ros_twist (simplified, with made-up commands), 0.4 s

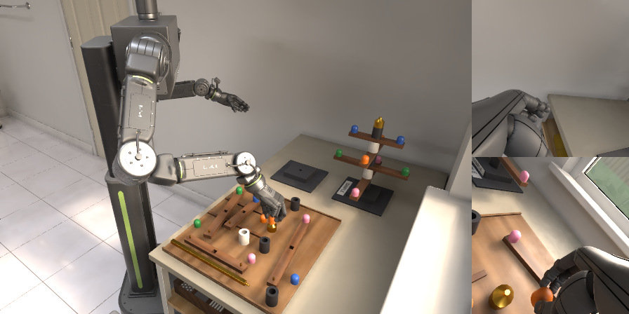R 415 -370 93, 0 1 -100, 93 -37 0, 16, tips 13 24 105, 21 51 106, 5 53 105, -8 34 48, -18 35 43. L 370 259 200, 61 -61 -51, -64 -76 15, 81, tips 13 10 103, 18 -89 104, 3 -90 105, -11 -90 102, -24 -88 86. Base. Camera 257 -1151 742, 5 87 -49, 100 -6 -1

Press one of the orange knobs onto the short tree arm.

right_twist: {linear: {x: -0.127, y: -0.152, z: -0.006}, angular: {x: 0.00, y: 0.01, z: -0.67}}
right_gripper: {position: 0.001}
right_thumb: {thumb_x: 0.000, thumb_y: 0.000, thumb_z: 0.000}
right_index: {index_x: 0.000, index_y: 0.000, index_z: 0.000}
right_middle: {middle_x: 0.000, middle_y: 0.000, middle_z: 0.000}
right_ring: {ring_x: 0.001, ring_y: 0.002, ring_z: -0.002}
right_little: {little_x: 0.000, little_y: 0.000, little_z: 0.000}
left_twist: {linear: {x: 0.000, y: 0.000, z: 0.000}, angular: {x: 0.00, y: 0.00, z: 0.00}}
left_gripper: {position: 0.081}
left_thumb: {thumb_x: 0.000, thumb_y: 0.000, thumb_z: 0.000}
left_index: {index_x: 0.000, index_y: 0.000, index_z: 0.000}
left_middle: {middle_x: 0.000, middle_y: 0.000, middle_z: 0.000}
left_ring: {ring_x: 0.000, ring_y: 0.000, ring_z: 0.000}
left_little: {little_x: 0.000, little_y: 0.000, little_z: 0.000}
cmd_vel: {linear: {x: 0.000, y: 0.000}, angular: {z: 0.000}}
